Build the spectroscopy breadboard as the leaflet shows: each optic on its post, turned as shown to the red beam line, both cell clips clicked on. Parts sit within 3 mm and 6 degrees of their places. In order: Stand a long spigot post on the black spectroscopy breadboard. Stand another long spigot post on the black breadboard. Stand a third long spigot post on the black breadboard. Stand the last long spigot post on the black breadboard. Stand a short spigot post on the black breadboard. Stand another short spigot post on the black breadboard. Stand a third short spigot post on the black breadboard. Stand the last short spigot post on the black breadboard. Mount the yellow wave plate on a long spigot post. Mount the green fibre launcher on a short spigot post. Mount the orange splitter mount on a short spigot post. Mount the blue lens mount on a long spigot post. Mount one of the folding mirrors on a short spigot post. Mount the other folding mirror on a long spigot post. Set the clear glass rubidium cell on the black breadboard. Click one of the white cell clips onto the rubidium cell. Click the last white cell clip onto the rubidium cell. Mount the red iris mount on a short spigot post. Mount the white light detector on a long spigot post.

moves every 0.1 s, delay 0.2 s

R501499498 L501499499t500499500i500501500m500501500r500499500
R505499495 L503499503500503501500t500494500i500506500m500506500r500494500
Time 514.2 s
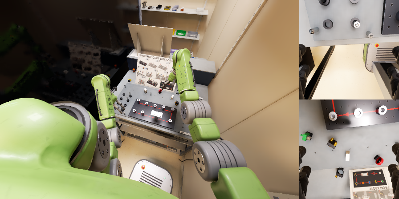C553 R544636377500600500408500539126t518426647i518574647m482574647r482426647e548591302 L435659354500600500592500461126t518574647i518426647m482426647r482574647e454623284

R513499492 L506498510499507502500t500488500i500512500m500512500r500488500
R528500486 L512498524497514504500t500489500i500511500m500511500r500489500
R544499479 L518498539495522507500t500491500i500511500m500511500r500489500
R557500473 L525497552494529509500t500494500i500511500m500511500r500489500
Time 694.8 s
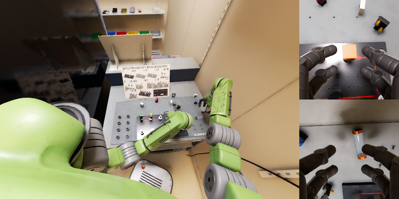C553 R605664353500600500507500400039t518473647i518527647m482528647r482473647e575607282 L541659339502582557600496503037t518527646i518474646m482474646r482526646e476634270

L517486511474500501500
L522491516467501501500
L522492516467501501500
L516493512475501500500
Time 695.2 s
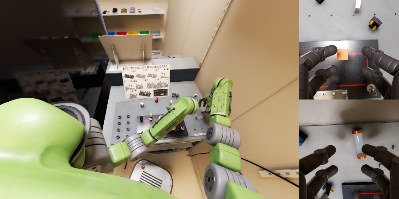C552 R605664353500600500507500400039t518473647i518527647m482528647r482473647e575607282 L547651342500595533600498503037t518526646i518474646m482474646r482526646e491621285

Re501500501 L508495507484500500500e514473525
Re501501502 Le505485512
L499498499498500499500
L498499498
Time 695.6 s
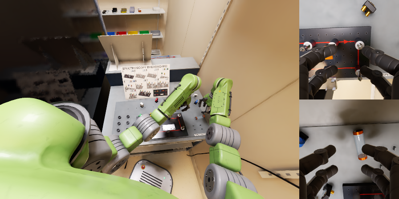C553 R605665352500600500507500400039t518473647i518527647m482528647r482473647e575608281 L552650345499600500600501503037t518527646i518474646m482474646r482526646e497610295

hold
hold
hold
hold
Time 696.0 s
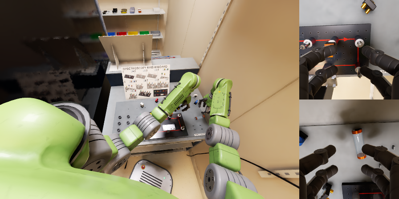C553 R605665353500600500507500400039t518473647i518527647m482528647r482473647e575608282 L553650346500600500600500503037t518527646i518474646m482474646r482526646e498610296

B501497505
B504489517
B508480533
B513471547
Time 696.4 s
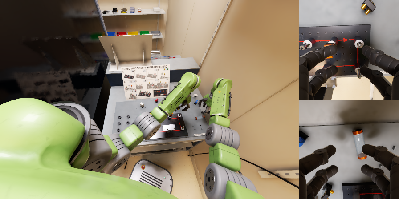C553 R606665353500600500507500400039t518473647i518527647m482528647r482473647e576608282 L553650346500600500600500503037t518527646i518474646m482474646r482526646e499610296

B516463559
B519458567
B520455573
B521454575
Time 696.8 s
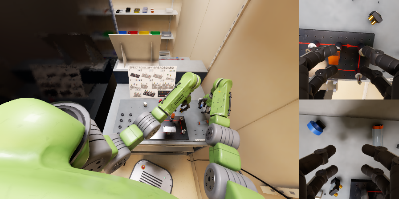C553 R606665353500600500507500400039t518473647i518527647m482528647r482473647e577608284 L553650346500600500600500503037t518527646i518474646m482474646r482526646e500610296

B520456573
B518460567
B515466557
B512472545
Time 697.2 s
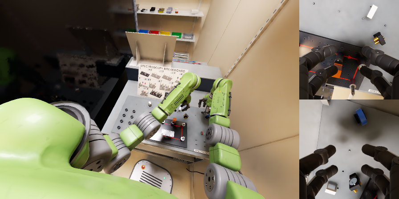C552 R605665353500600500507500400039t518473647i518527647m482528647r482473647e575608284 L552650346500600500600500503037t518527646i518474646m482474646r482526646e497610296

B508481530
B503491515
L497499498
hold
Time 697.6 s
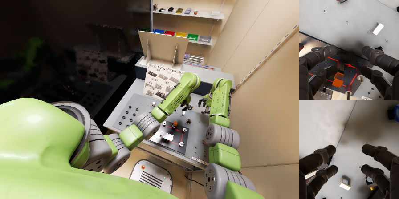C553 R604665353500600500507500400039t518473647i518527647m482528647r482473647e573608281 L552650346500600500600500503037t518527646i518474646m482474646r482526646e496610295

hold
hold
hold
hold
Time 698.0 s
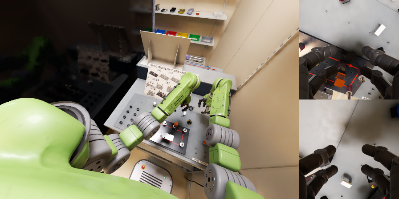C553 R606665353500600500507500400039t518473647i518527647m482528647r482473647e576608282 L553650346500600500600500503037t518527646i518474646m482474646r482526646e499610296

hold
hold
hold
hold
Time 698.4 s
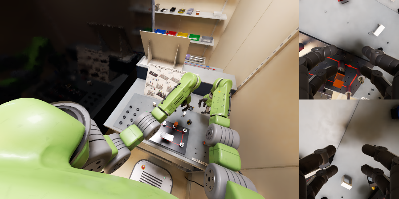C553 R605665353500600500507500400039t518473647i518527647m482528647r482473647e575608281 L552650345500600500600500503037t518527646i518474646m482474646r482526646e497610296

R501499496501505500500t500496500i500504500m500504500r500496500 L492499505
R505499491502512501500 L484498513
R510499483504523503500 L470499524
R514499476506533504500 L457499534
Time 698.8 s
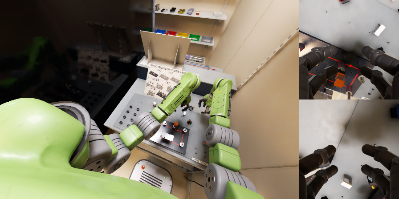C553 R606665352500600501502501400043t518471647i518529647m482529647r482471647e575610280 L551650347500600500600500502037t518527646i518474646m482474646r482526646e496610297

R519498470507540506500 L448499542
R522498468506544508500 L445498545e479491521
R524498467505545510500 L443499546e480490524
R523500468505544511500 L444499547e481489524
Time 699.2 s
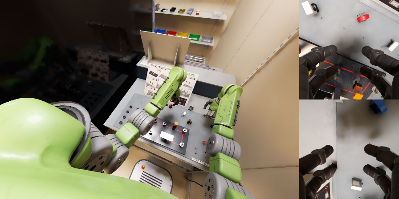C553 R613664342496599511455508411047t518469647i518531647m482531647r482469647e578618268 L533650362500600500600500503037t518527646i518474646m482474646r482526646e488608303

R520507472504536510500e505511487 L444501546e481491527
R516512478503527508500e504504491 L445499546e482490529
R509516486501516505500 L447499544
R503517493501507502500 L452499540
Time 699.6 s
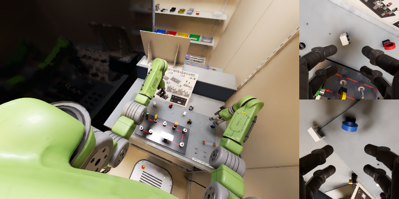C553 R622666331491597522413503451047t518469647i518531647m482531647r482469647e580623258 L510650382500600499600500503037t518527646i518474646m482474646r482526646e480603315

R500510498 L464499529
L477499518
R499499499500500500500 L489499507
Re502505503 Le500499502
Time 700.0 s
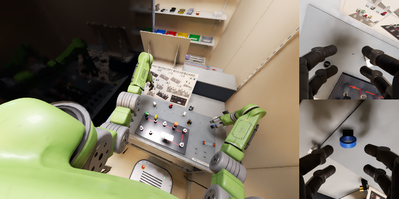C553 R624672328490597524408500460047t518469647i518531647m482531647r482469647e580626255 L493650397500600499600500503037t518527646i518474646m482474646r482526646e474600323

hold
hold
R500502503500501500500
R498508506500502500500
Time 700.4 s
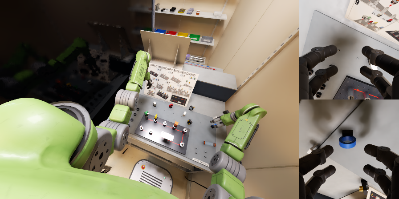C553 R624670328490597524408500460047t518469647i518531647m482531647r482469647e580626256 L491649398500600500600500503037t518527646i518474646m482474646r482526646e474598324

R498515505
R499520502
R500524499
R500523499
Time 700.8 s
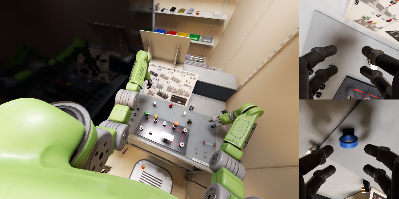C553 R623675330490597524408500462047t518469647i518531647m482531647r482469647e580627257 L491649398500600500600500503037t518527646i518474646m482474646r482526646e474598323

R499518498
R499510499
R499505499 L499499499
hold
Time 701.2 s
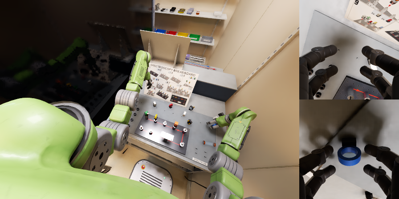C553 R623684330490597524408500462047t518469647i518531647m482531647r482469647e579629256 L491649398500600500600500503037t518527646i518474646m482474646r482526646e474598324

hold
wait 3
Rt500506500i500494500m500494500r500506500
Rt500512500i500488500m500489500r500512500
Rt500513500i500487500m500488500r500513500
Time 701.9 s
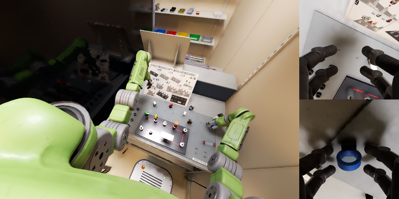C553 R623685330490597524407500462047t518469647i518531647m482531647r482469647e579629256 L491649398500600500600500503037t518527646i518474646m482474646r482526646e474598324

Rt500513500i500487500m500488500r500513500
Rt500506500i500487500m500489500r500506500
Rt500501499i500497499m500494499r500506499
Rt500503499i500495498m500499499r500502499
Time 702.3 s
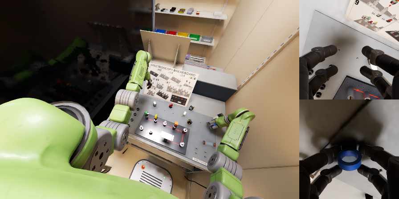C553 R623684330490597524407500462021t518484647i518521648m482518647r482483647e580629256 L491649398500600500600500503037t518527646i518474646m482474646r482526646e474598324

Rt500510496i500487495m500492496r500510496
Rt500516494i500479492m500484493r500517492
Rt500519492i500473489m500480491r500521490
Ri500473488m500486493r500514493
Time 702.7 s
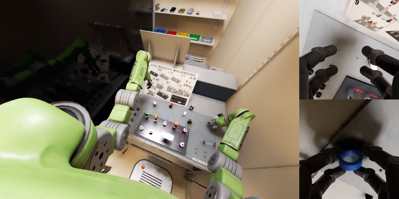C553 R623684330490597524407500462019t518485647i518520647m482510644r482491645e580629256 L491649398500600500600500503037t518527646i518474646m482474646r482526646e474598324

Rt500516493
hold
hold
R499493499
R496483499
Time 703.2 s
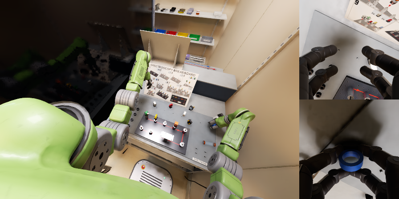C553 R624684330490597524407500462017t518486646i518519647m482506643r482495643e579629256 L491649398500600500600500503037t518527646i518474646m482474646r482526646e474598324

R486467500500497500500t500514494i500478491m500490495r500510495
R474454500499494500500t500509497i500485495m500497499r500503499
R458446500499490499500t500511496i500482494m500495498r500506498
R444445500499487500500t500513495i500480493m500492497r500508497
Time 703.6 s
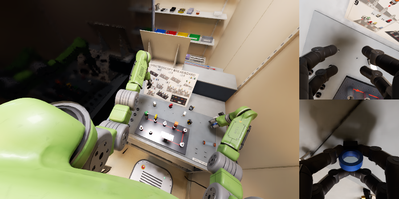C553 R620675330490597524408500460017t519486647i518519647m482506643r482495643e577627256 L491649398500600500600500503037t518527646i518474646m482474646r482526646e474598323

R435455501499485500500t500515493i500478491m500490495r500511495
R433469501498484500500t500516493i500476490m500488494r500512494
R432485501498483501500t500517492i500475489m500487493r500513493
R433494500499484501500
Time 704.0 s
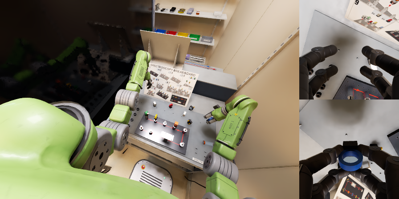C553 R597656330488597521417502444017t519486647i518519647m482506643r482495643e568623255 L491649398500600500600500503037t518527646i518474646m482474646r482526646e474598324

R433499500499484501500
R433499500499484501500
R433499499500484502500
R433499499500484502500
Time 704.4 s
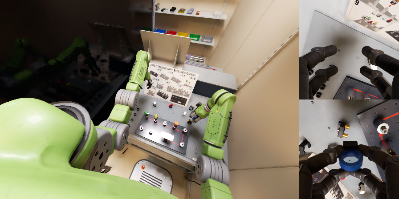C553 R569653331484597516432501427016t519486647i518519647m482506643r482495643e559623253 L491649398500600500600500503037t518527646i518474646m482474646r482526646e474598324

R434500499500484502500
R438502499500485502500
R448511499501487502500
R461519499501490502500
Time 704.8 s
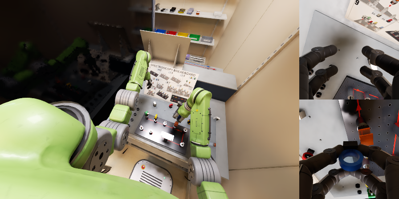C553 R542653331479597512450500413016t519486647i518519647m482506643r482495643e551624254 L491649398500600500600500503037t518527646i518474646m482474646r482526646e474598324

R478521499
R490517499500498501500
R498510499
Rt500512495i500482493m500493497r500506497
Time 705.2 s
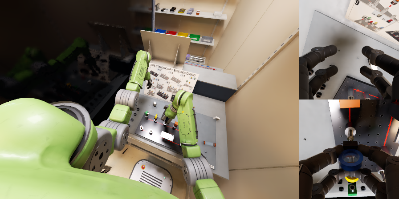C553 R528661331477597509460499408016t519486647i518519647m482506643r482495643e549629253 L491649398500600500600500503037t518527646i518474646m482474646r482526646e475598324

Rt500508497i500487496m500499500r500501500
R500499498
hold
hold
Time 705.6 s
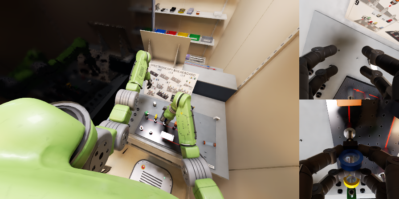C553 R527662331476597509461499408017t519486647i518519647m482507644r482494644e548629253 L491649398500600500600500503037t518527646i518474646m482474646r482526646e474598324

R501500499
hold
hold
R501499498
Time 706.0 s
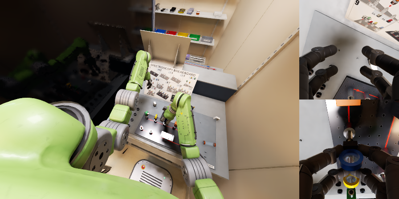C553 R527662331476597509461499408017t519486647i518519647m482507644r482494644e549629253 L491649398500600500600500503037t518527646i518474646m482474646r482526646e474598324

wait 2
R501500499500499500500
R501502498500497501500
R501503498
R501503498
R501503499
